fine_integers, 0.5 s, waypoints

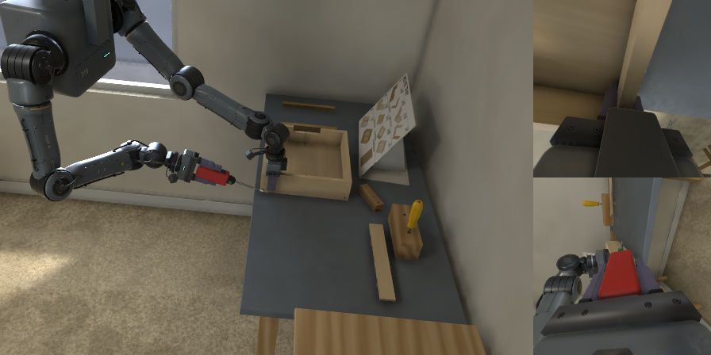R 473 14 113, 94 19 -28, -23 -25 -94, 46. L 646 129 32, -1 0 -100, 20 -98 0, 19. Base. Camera 901 -1323 1192, -15 78 -61, 97 25 8
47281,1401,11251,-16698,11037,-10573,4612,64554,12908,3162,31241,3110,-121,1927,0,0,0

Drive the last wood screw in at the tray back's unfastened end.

37345,7757,5696,-14963,9218,-12532,3625,64527,12932,3163,31215,3508,-106,19,1,1,1
